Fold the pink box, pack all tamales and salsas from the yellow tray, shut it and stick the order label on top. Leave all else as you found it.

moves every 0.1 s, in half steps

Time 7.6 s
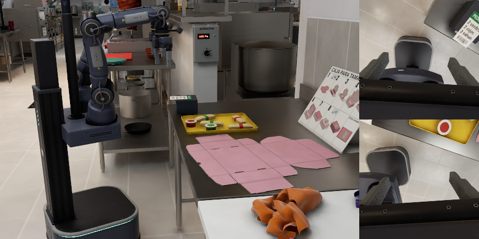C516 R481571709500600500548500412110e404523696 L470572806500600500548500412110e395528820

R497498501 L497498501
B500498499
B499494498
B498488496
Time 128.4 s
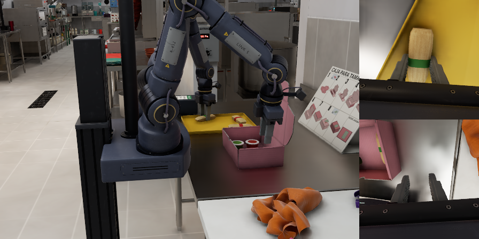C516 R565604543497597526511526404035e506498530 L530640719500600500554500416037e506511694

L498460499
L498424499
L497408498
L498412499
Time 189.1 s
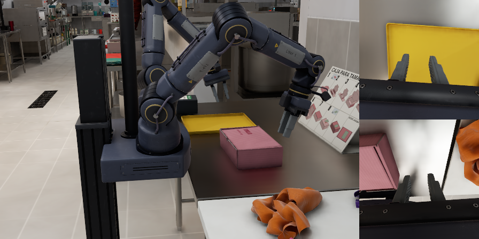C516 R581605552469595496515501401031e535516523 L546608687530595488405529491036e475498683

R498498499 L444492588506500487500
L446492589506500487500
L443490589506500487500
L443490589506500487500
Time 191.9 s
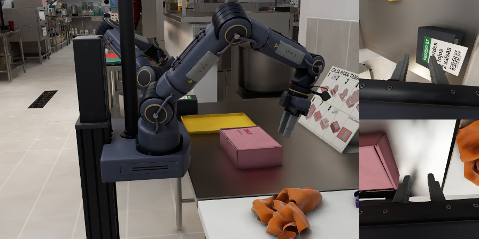C516 R581605552470595496515501401031e535516523 L500601764564577502424564497036e421530701

L485496519e486524507
L498496499501500498500e499502502
hold
hold
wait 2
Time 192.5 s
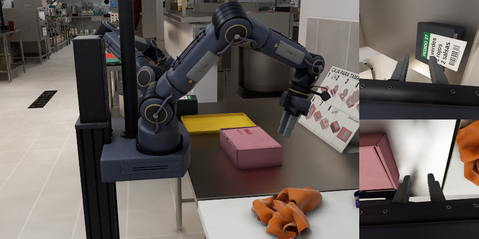C516 R581605552470595496515500401031e535516523 L499601765565576502424565497036e419533702

L499498497
R499500497 L501496496
hold
hold
hold
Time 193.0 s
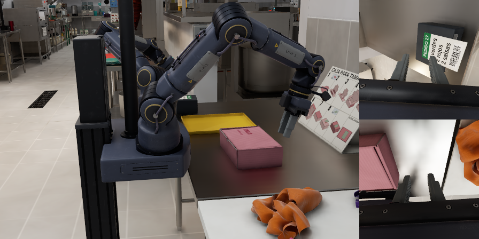C516 R581605552470595496515500401031e535516523 L500601765565576502424565498036e419533701

B497500500
B487502500
B472505500
B459507500
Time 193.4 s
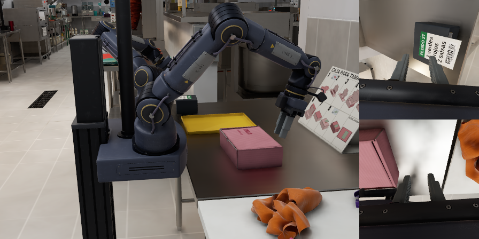C516 R576605552469595496515501401031e529516523 L494601765565576502424565498036e413533702

B453507500
B456507500
L506500499 B467505500
B482503500
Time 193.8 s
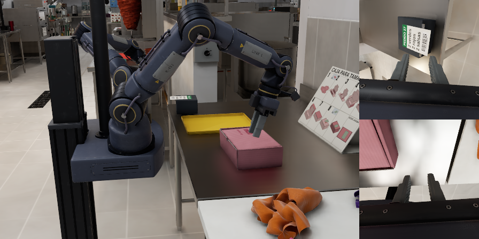C516 R556604553470595496515500401031e511516524 L475601766565576502424565498036e395533703

hold
L507498497
hold
hold
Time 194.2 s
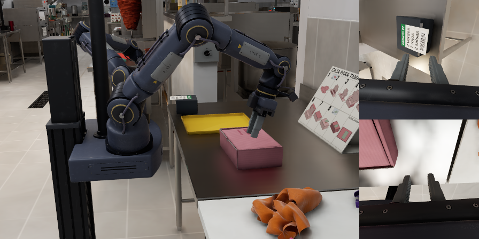C516 R556605553470595496515500401031e510516525 L474601766565576502424565498036e394533703

L507534497e487536516
L519570496e480570530
L526584498500500500500e490568534
L521578497e502546530
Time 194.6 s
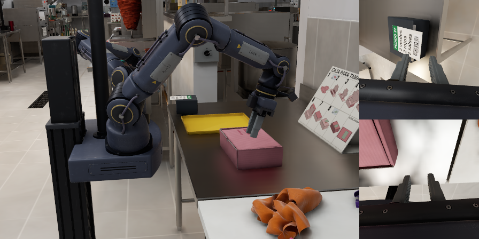C516 R556605553470595496515500401031e509516525 L478613766565576502424565497036e391544708

L512546496e503522517
Le501508506
hold
hold
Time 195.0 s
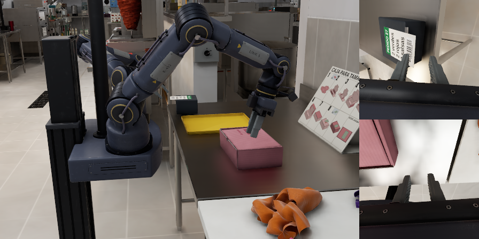C516 R556605553470595496515500401031e510516525 L480619766565576502424565497036e392547710

L518512502
L537526503
L544520503
L538508501
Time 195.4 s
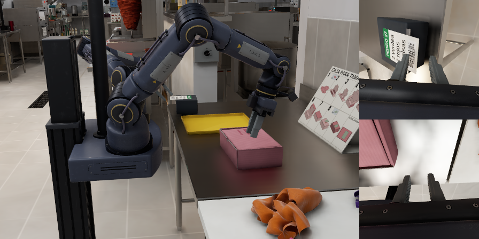C516 R556605553470595496515500401031e510516525 L485623766565576502424565497036e396550715

L523500498
L507498497
hold
L498498499500498500464
